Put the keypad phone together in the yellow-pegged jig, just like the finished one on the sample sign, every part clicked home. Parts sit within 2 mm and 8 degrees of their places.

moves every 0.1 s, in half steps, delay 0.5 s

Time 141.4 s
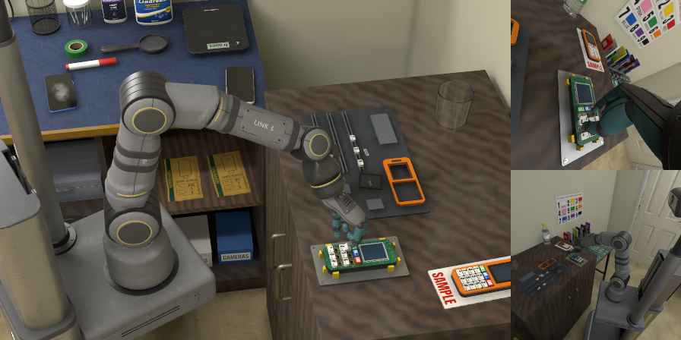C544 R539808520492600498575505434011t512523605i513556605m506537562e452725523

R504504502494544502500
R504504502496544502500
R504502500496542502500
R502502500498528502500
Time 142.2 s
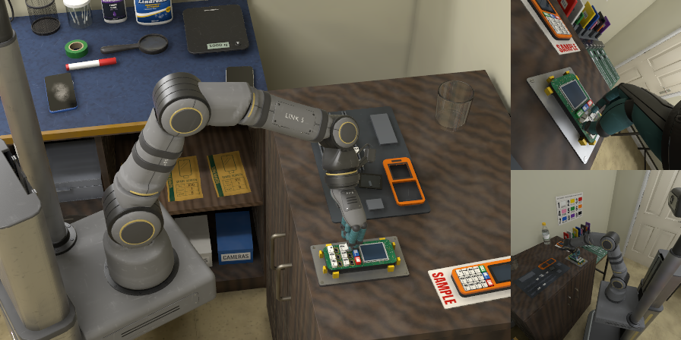C544 R540809520489599498525501403011t512523605i513556605m506537562e467731529

hold
hold
R500500498
hold
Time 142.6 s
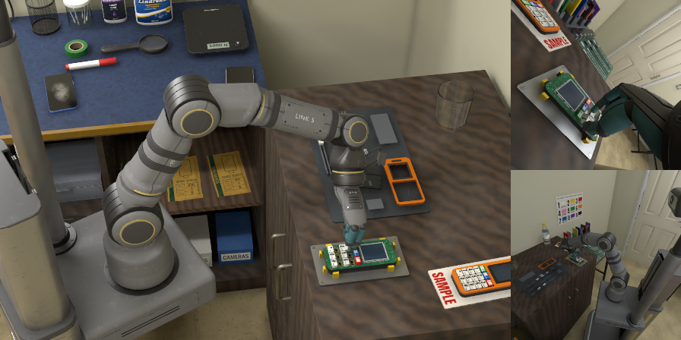C544 R540809520488599498516500401011t512523605i513556605m506537562e469732529

hold
R500504498
R500510498
R500514498500502500500
R500514500
R500512500
R500510500
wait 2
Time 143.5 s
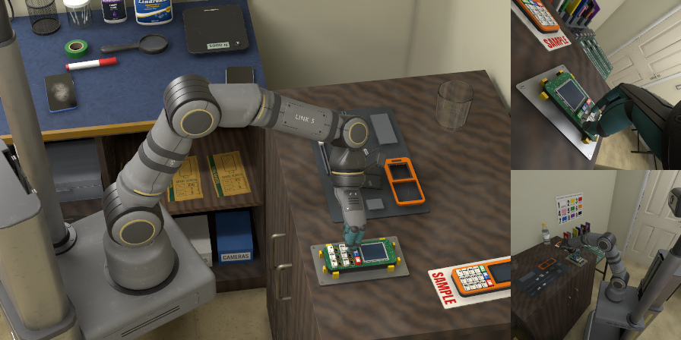C544 R540810520488599498516500401011t512523605i513556605m506537562e469732529

hold
Rt500507500i500496500
hold
Ri500495500
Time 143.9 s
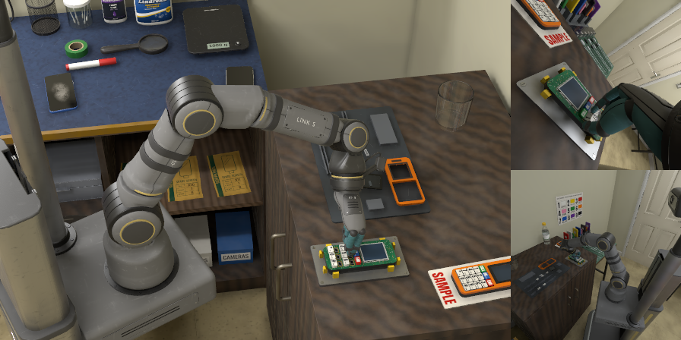C544 R540812520488599498515500401011t512523605i513556605m506537562e470732529

hold
Rt501505498i501496499
Rm500500498
Rt501507498i501494498m500500497
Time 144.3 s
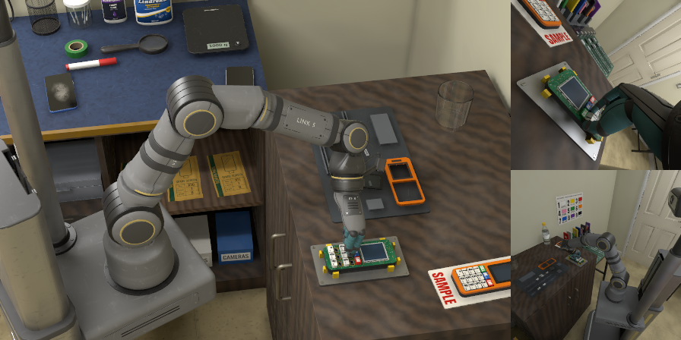C544 R540813520488599498515500401008t512525605i513554605m506537562e470732529

R500498500t500506499
R500496500m500500497
R500492500
R500492500502500496500
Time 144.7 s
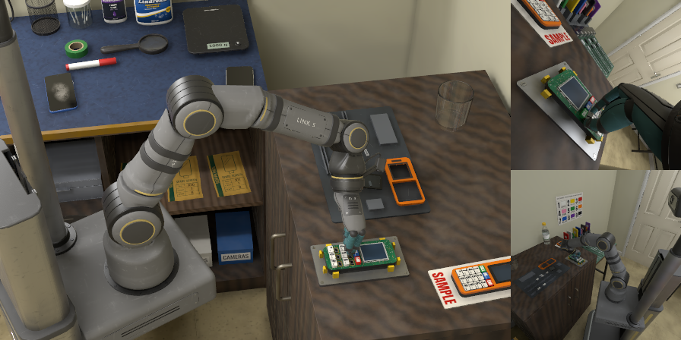C544 R540813520488599498515500401004t513528605i513553606m506537562e470732529

R500492500501500488500
R496494500502500476500
R494494500506500466500
R492496499507500457500
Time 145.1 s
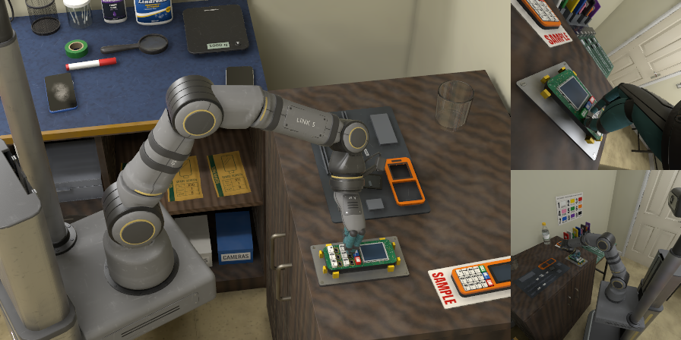C544 R540812520488599498515500401004t513528605i513552605m506537558e470732529

R492498499507500455500
R492500499507500455500
R492500501507500455500
R494500500505500456500
